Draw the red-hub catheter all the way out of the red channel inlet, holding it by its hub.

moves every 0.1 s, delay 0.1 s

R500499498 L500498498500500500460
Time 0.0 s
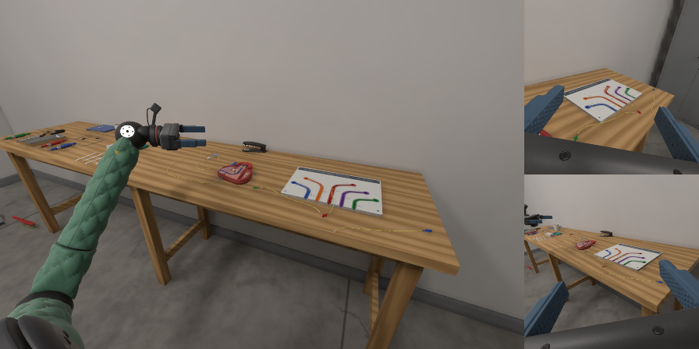C526 R621558299462507592591487539110e645657177 L451556434597507525524508403110e365638335

L509502496499499501460
L523507494499499503460
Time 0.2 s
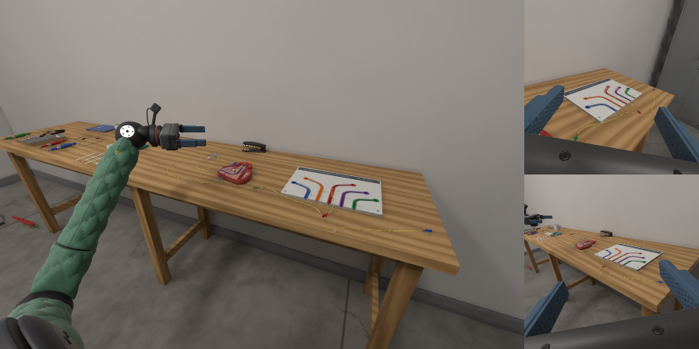C526 R621558299462507592591487539110e645657177 L452557434597507525524508403100e365638335

L536513491498498505460
L545517489496496506460
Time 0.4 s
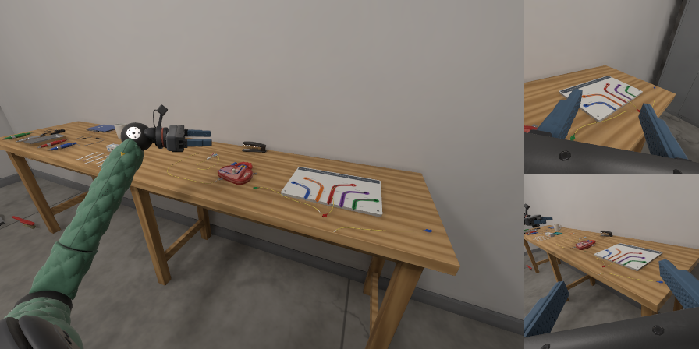C526 R621558299462507592591487539110e645657177 L458559433596510526525507403060e364638334

L547518489496495507478
L548519489495495509500
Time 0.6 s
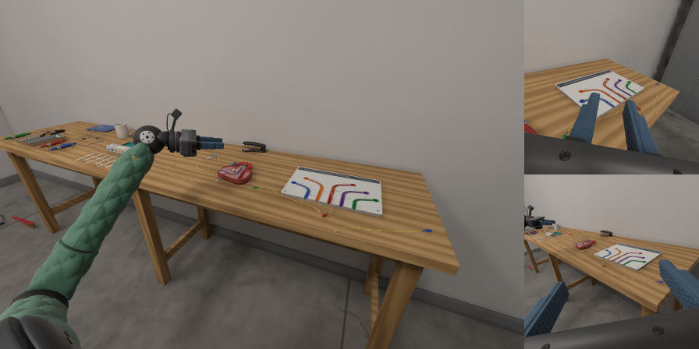C526 R621558299462507592591487539110e645657177 L468564431594516529528505404028e363636334

L547520489494494510500e490472514
L547521488494493510500
